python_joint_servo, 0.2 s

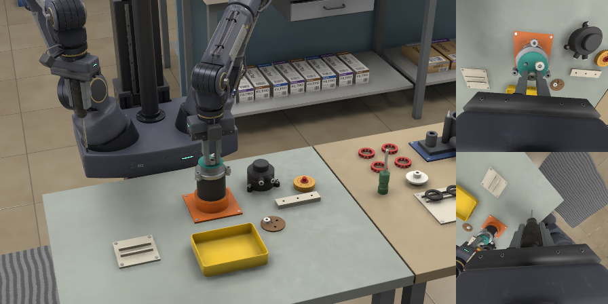R joints 46 -8 55 97 -13 90 -129, 338 -234 326, 0 0 -100, -67 -74 0, 29. L joints -20 29 8 100 -24 63 40, 424 67 156, 0 0 -100, 1 100 0, 17. Torso joints 531. Base. Camera 1968 -352 1146, -82 24 -52, 30 95 -2
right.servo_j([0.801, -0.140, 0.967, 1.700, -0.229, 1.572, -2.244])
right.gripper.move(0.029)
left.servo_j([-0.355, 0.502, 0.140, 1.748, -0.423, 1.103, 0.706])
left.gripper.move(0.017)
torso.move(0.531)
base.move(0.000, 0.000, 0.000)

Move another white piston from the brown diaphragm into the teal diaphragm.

right.servo_j([0.801, -0.139, 0.967, 1.699, -0.229, 1.573, -2.244])
right.gripper.move(0.019)
left.servo_j([-0.355, 0.507, 0.138, 1.754, -0.426, 1.092, 0.710])
left.gripper.move(0.011)
